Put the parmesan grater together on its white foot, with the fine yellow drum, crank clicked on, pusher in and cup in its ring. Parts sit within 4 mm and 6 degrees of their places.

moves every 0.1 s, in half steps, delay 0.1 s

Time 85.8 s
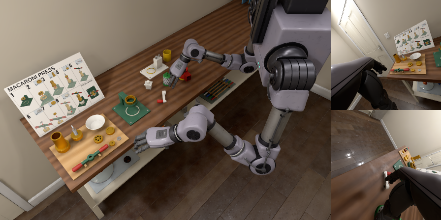C548 R509739521485595528445515418096t515488623i526605625m505606625r489540566l473538560e603706514 L481696379473596510596528493096t515512623i526395624m505394625r484394622l460398603e583704365

R455502475485476474500
R453504474485478474500
R452506472484478472500
R454508471484478472500
R455508473485476474500
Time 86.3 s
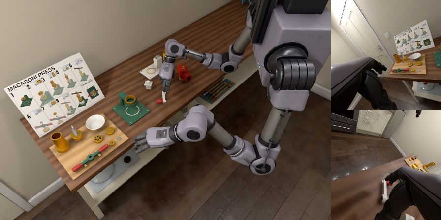C548 R498741513505599513467514407096t515488623i526605625m505606625r489540566l473538560e577703512 L481696379473596510596528493096t515512623i526395624m505394625r484394622l460398603e583704365

R455508473485478474500
R455510473485478475500
R458512476486480477500
R468516479489482481500
R485526486493488486500
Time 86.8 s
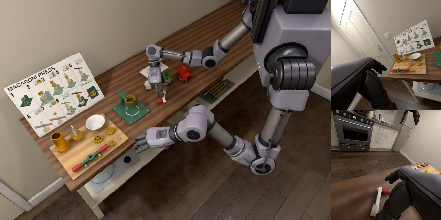C548 R487743506525597502489505401096t515488623i526605625m505606625r489540566l473538560e551690509 L481696379473596510596528493096t515512623i526395624m505394625r484394622l460398603e583704365

R499536490496494493500
R505530496
R502514499500500500500
hold
hold
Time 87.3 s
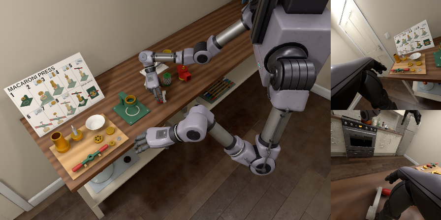C548 R486749504532595500495502400096t515488623i526605625m505606625r489540566l473538560e542683508 L481696379473596511596528493096t515512623i526395624m505394625r484394622l460398603e583704365

hold
hold
hold
R505518502
R510536503
R513542502
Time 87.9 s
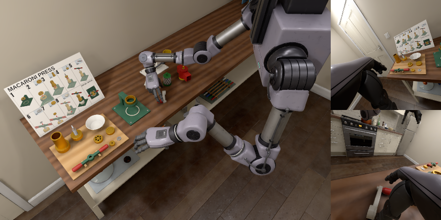C548 R486751504532595500495502400096t515488623i526605625m505606625r489540566l473538560e542683508 L481696379473596511596528493096t515512623i526395624m505394625r484394622l460398603e583704364

R510534499
R506520500500500500500
hold
hold
Rt500506501i500498500m500497500
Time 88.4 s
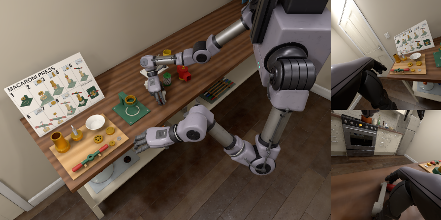C548 R488757504532595500495502400096t515488623i526605625m505607625r489540566l473538560e541683508 L481696379473596511596528493096t515512623i526395624m505394625r484394622l460398603e583704365

Rt500510501i499494500m500494500
Rt500511501i499492500m500491500
Rt500511500i499491499m500489500
Rt500500501i500503500m500488500
R500500500t500520501i499490502m500490501r500500499l500500499
